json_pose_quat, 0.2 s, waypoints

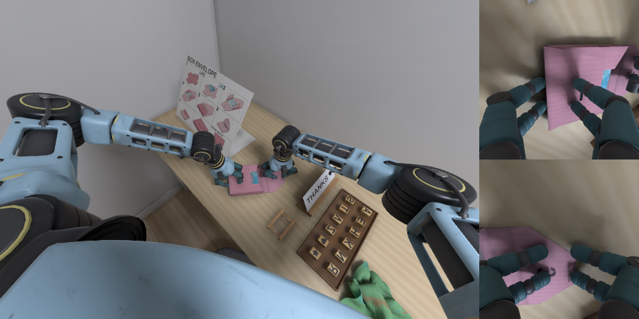R 489 -22 -5, 3 -6 -100, 41 -91 6, 23, tips 19 -19 108, 19 20 109, -19 22 110, -19 -18 108. L 394 142 27, 14 -31 -94, 38 -86 34, 34, tips 18 25 131, 19 -25 131, -19 -25 131, -19 25 131. Base. Camera 121 23 587, 54 18 -82, 31 -95 0
{"right": {"position": [0.489, -0.022, -0.005], "rotation": [0.031, 0.977, 0.210, 0.009], "gripper": 0.023, "thumb": [0.019, -0.019, 0.108], "index": [0.019, 0.020, 0.109], "middle": [-0.019, 0.022, 0.110], "ring": [-0.019, -0.018, 0.108]}, "left": {"position": [0.394, 0.142, 0.027], "rotation": [0.169, 0.963, 0.205, 0.036], "gripper": 0.034, "thumb": [0.018, 0.025, 0.131], "index": [0.019, -0.025, 0.131], "middle": [-0.019, -0.025, 0.131], "ring": [-0.019, 0.025, 0.131]}, "base": [0.000, 0.000, 0.000]}

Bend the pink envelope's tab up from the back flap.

{"right": {"position": [0.486, -0.017, -0.008], "rotation": [0.010, 0.978, 0.210, 0.003], "thumb": [0.019, -0.020, 0.110], "middle": [-0.019, 0.019, 0.109], "ring": [-0.019, -0.020, 0.110]}, "left": {"position": [0.394, 0.141, 0.026], "rotation": [0.168, 0.964, 0.205, 0.036]}}
